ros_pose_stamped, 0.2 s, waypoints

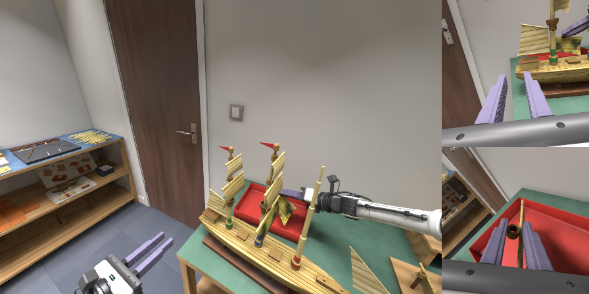R 712 -381 138, 83 37 -41, 8 -81 -58, 26. L 545 106 146, 75 -66 -9, -66 -75 0, 30. Base. Camera 161 -13 624, 91 -14 -40, -15 -99 0
right_pose: {position: {x: 0.7120, y: -0.3811, z: 0.1376}, orientation: {x: -0.832, y: 0.109, z: -0.463, w: 0.286}}
right_gripper: {position: 0.0264}
left_pose: {position: {x: 0.5452, y: 0.1063, z: 0.1458}, orientation: {x: 0.690, y: -0.261, z: 0.632, w: 0.237}}
left_gripper: {position: 0.0296}
base: {forward: 0.0000, left: 0.0000, turn_left: 0.000}

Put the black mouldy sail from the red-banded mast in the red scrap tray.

right_pose: {position: {x: 0.7118, y: -0.3834, z: 0.1099}, orientation: {x: -0.831, y: 0.109, z: -0.465, w: 0.285}}
right_gripper: {position: 0.0000}
left_pose: {position: {x: 0.5454, y: 0.1061, z: 0.1457}, orientation: {x: 0.690, y: -0.261, z: 0.632, w: 0.237}}
base: {forward: 0.0001, left: 0.0000, turn_left: 0.000}
